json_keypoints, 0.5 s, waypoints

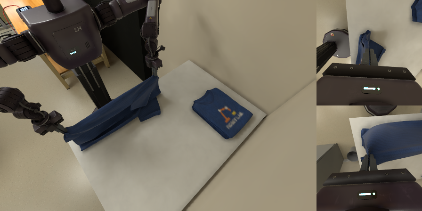R 380 -306 221, 12 14 -98, -2 99 14, 3. L 386 315 222, 12 0 -99, 99 0 12, 3. Base. Camera 933 -138 942, -40 36 -84, 66 75 0
{"right": {"points": [366.4, -323.0, 339.1, 380.4, -317.8, 219.5, 380.0, -294.6, 222.7]}, "left": {"points": [371.2, 315.5, 341.2, 397.0, 315.4, 223.5, 374.6, 315.4, 220.8]}, "base": [0.0, 0.0, 0.000]}

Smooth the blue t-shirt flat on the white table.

{"right": {"points": [399.9, -323.2, 310.4, 406.1, -316.4, 190.3, 406.0, -295.7, 193.3]}, "left": {"points": [402.2, 314.8, 312.4, 421.6, 315.1, 193.5, 400.9, 315.1, 192.0]}}
